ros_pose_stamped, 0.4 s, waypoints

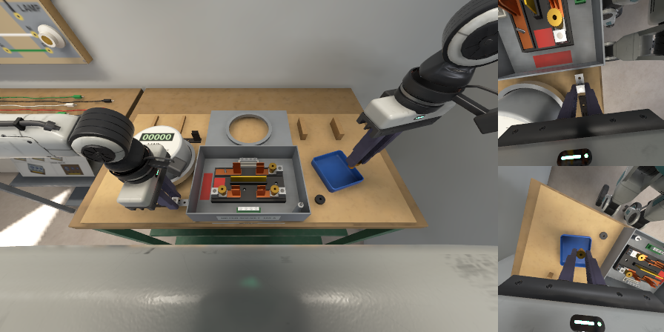R 373 -267 142, 1 0 -100, -27 96 0, 22. L 305 206 40, 0 0 -100, -100 0 0, 19. Base. Head 0 57. Camera 140 0 476, 54 0 -84, 0 -100 0
right_pose: {position: {x: 0.3728, y: -0.2674, z: 0.1420}, orientation: {x: -0.135, y: 0.991, z: 0.001, w: 0.003}}
right_gripper: {position: 0.0215}
left_pose: {position: {x: 0.3052, y: 0.2059, z: 0.0396}, orientation: {x: -0.708, y: 0.706, z: 0.000, w: 0.000}}
left_gripper: {position: 0.0186}
base: {forward: 0.0000, left: 0.0000, turn_left: 0.000}
head: {pan: -0.001, tilt: 1.002}

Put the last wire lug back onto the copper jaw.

right_pose: {position: {x: 0.3729, y: -0.2672, z: 0.1421}, orientation: {x: -0.135, y: 0.991, z: 0.001, w: 0.003}}
right_gripper: {position: 0.0000}
left_pose: {position: {x: 0.3142, y: 0.1953, z: 0.0995}, orientation: {x: -0.713, y: 0.701, z: 0.001, w: 0.002}}
left_gripper: {position: 0.0000}
base: {forward: 0.0000, left: 0.0000, turn_left: 0.001}
head: {pan: -0.002, tilt: 1.000}
